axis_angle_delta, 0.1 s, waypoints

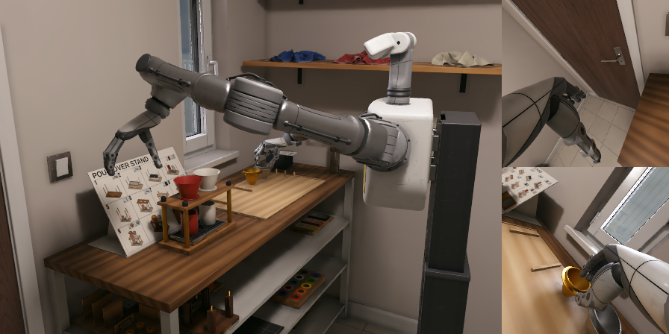R 660 -618 968, 35 11 -93, 88 29 37, 33, tips 14 26 134, 26 74 135, 6 75 135, -11 44 71. L 676 408 1230, 0 0 -100, -71 -71 0, 104, tips 9 10 133, 25 -112 135, 7 -113 135, -11 -113 131. Base. Camera -7 1433 1564, 32 -91 -27, -94 -33 -1

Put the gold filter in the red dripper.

right position: 1.3 0.3 -3.2; rotation: 0.73 0.68 0.07 0.1; gripper: 3.5; thumb: -0.1 -0.1 0.0; index: 0.0 0.2 0.0; middle: 0.0 0.1 0.0; ring: 0.1 0.0 0.1
left position: 0.0 0.0 0.0; rotation: 0.32 -0.68 -0.66 0.5
base: 0.0 0.1 0.0
